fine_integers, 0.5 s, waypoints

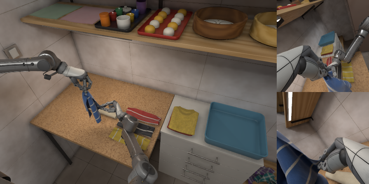R 689 211 981, -26 95 -18, 91 30 27, 0, tips 17 44 135, 26 54 136, 4 52 135, -11 47 60. L 619 228 1195, 1 -11 -99, -50 86 -10, 0, tips 18 -47 134, 28 -54 136, 6 -59 133, -11 -47 60. Base. Camera 142 -341 1806, 64 33 -69, 41 -91 -5
68902,21093,98112,-9316,-16582,-11263,0,1734,4377,13506,2599,5436,13582,441,5197,13533,-1103,4707,5998,61915,22834,119495,8043,-30123,1697,0,1797,-4716,13415,2819,-5435,13571,643,-5908,13337,-1066,-4684,6041,0,0,0

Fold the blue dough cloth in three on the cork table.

68903,21031,98125,-9345,-16505,-11232,0,2007,6434,12735,2280,4446,13220,574,4386,13117,-1101,4646,6036,61908,22759,119525,8040,-30111,1773,0,1957,-6283,12736,2325,-4323,13100,673,-5498,13153,-1065,-4690,6041,1,0,-6
